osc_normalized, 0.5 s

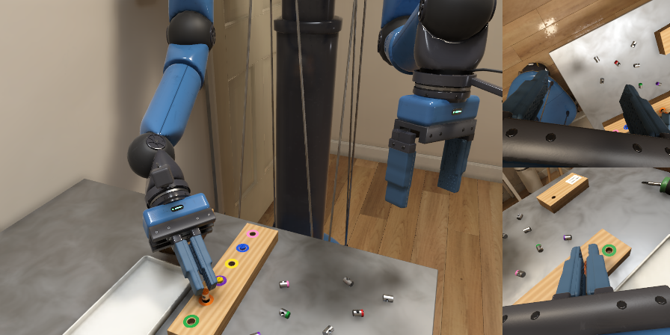R 618 -37 54, 63 59 -49, 68 -73 0, 9. L 500 241 171, 17 0 -99, 69 -71 12, 94. Camera 995 141 464, -84 -23 -49, -25 97 -3

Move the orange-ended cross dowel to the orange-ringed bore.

[0.000, -0.001, -0.059, 0.007, -0.010, 0.000, 0.84, 0.000, 0.000, 0.000, 0.000, 0.000, 0.000, -1.00]
